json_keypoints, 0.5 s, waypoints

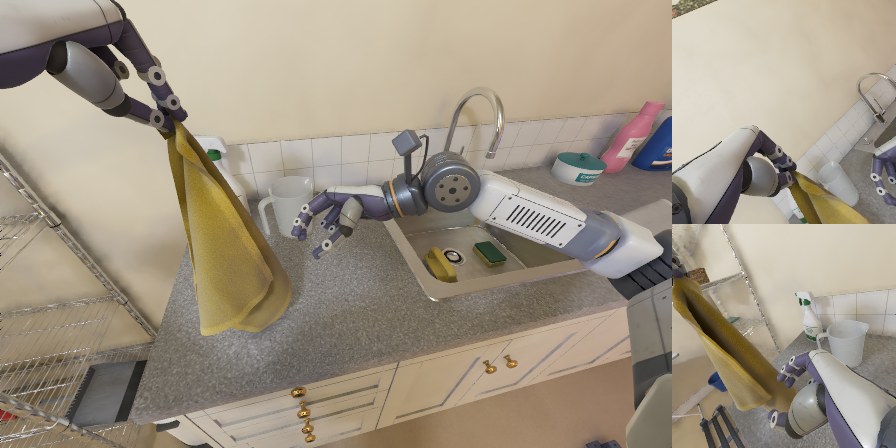R 438 -37 227, -34 75 -57, 91 41 0, 40, tips 15 20 125, 24 74 126, 6 74 125, -10 40 66, -21 39 59. L 437 99 430, 56 -23 -79, -74 30 -61, 0, tips 15 -38 126, 25 -50 126, 8 -51 127, -10 -43 56, -22 -42 51. Base. Head -11 39. Camera 134 -17 505, 76 -16 -63, -20 -98 0
{"right": {"points": [479.2, -126.6, 295.8, 411.2, -49.4, 227.1, 465.6, -24.8, 226.9], "thumb": [14.8, 19.6, 124.5], "index": [23.9, 74.5, 125.5], "middle": [6.3, 74.1, 125.1], "ring": [-9.7, 39.9, 66.0], "little": [-21.3, 39.3, 59.3]}, "left": {"points": [369.2, 126.3, 525.3, 429.5, 102.2, 423.9, 444.2, 96.2, 436.0], "thumb": [14.6, -37.6, 125.8], "index": [24.7, -50.1, 125.7], "middle": [8.3, -51.0, 127.4], "ring": [-10.2, -43.3, 55.8], "little": [-21.9, -41.9, 51.1]}, "base": [0.0, 0.0, 0.000], "head": [-0.201, 0.680]}

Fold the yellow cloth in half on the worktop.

{"right": {"points": [488.3, -123.7, 303.4, 421.2, -46.0, 234.4, 476.0, -21.9, 234.3], "thumb": [14.9, 19.4, 124.6], "ring": [-9.8, 39.9, 66.0], "little": [-20.7, 39.0, 58.6]}, "left": {"points": [375.9, 127.0, 524.0, 441.7, 104.6, 425.6, 456.1, 99.6, 438.4], "thumb": [16.6, -57.7, 118.9], "index": [21.7, -41.8, 122.8], "middle": [5.3, -40.2, 121.9], "ring": [-10.2, -43.0, 55.7], "little": [-21.2, -40.8, 52.3]}, "base": [0.0, -0.5, 0.000]}
